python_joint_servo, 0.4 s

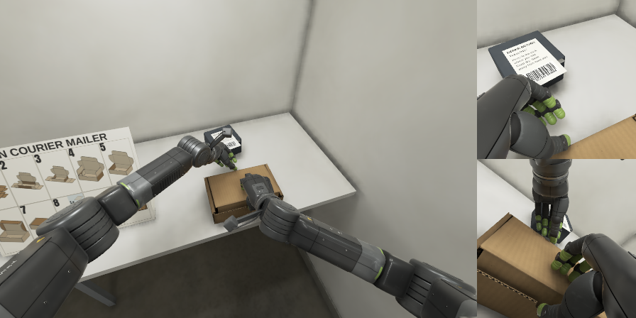R joints 24 31 -55 113 -10 -64 59, 469 -87 82, 37 5 -93, 92 13 37, 49, tips 15 13 125, 21 76 125, 4 78 125, -13 74 122, -27 75 109. L joints 58 7 -69 53 50 -40 62, 620 -59 71, -6 -57 -82, -99 -6 12, 20, tips 13 -27 125, 21 -63 125, 4 -62 126, -13 -63 122, -27 -65 109. Torso joints 388. Base. Head -7 46. Camera 72 -10 661, 69 -8 -72, -12 -99 0
right.servo_j([0.422, 0.544, -0.963, 1.978, -0.179, -1.114, 1.029])
right.gripper.move(0.049)
right.move_thumb(0.015, 0.013, 0.125)
right.move_index(0.021, 0.076, 0.125)
right.move_middle(0.004, 0.078, 0.125)
right.move_ring(-0.013, 0.074, 0.122)
right.move_little(-0.027, 0.075, 0.109)
left.servo_j([1.017, 0.129, -1.203, 0.931, 0.876, -0.697, 1.082])
left.gripper.move(0.020)
left.move_thumb(0.013, -0.027, 0.125)
left.move_index(0.021, -0.063, 0.125)
left.move_middle(0.004, -0.062, 0.126)
left.move_ring(-0.013, -0.063, 0.122)
left.move_little(-0.027, -0.065, 0.109)
torso.move(0.388)
base.move(0.000, 0.000, 0.000)
head.move(-0.120, 0.798)

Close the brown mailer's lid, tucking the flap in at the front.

right.servo_j([0.373, 0.537, -0.968, 1.929, -0.258, -1.040, 1.072])
right.gripper.move(0.058)
right.move_index(0.021, 0.082, 0.126)
right.move_middle(0.004, 0.084, 0.126)
right.move_ring(-0.013, 0.080, 0.122)
right.move_little(-0.027, 0.082, 0.109)
left.servo_j([1.011, 0.132, -1.204, 0.938, 0.869, -0.695, 1.089])
left.gripper.move(0.022)
left.move_thumb(0.012, -0.026, 0.125)
left.move_index(0.021, -0.062, 0.126)
left.move_middle(0.004, -0.063, 0.125)
head.move(-0.122, 0.798)
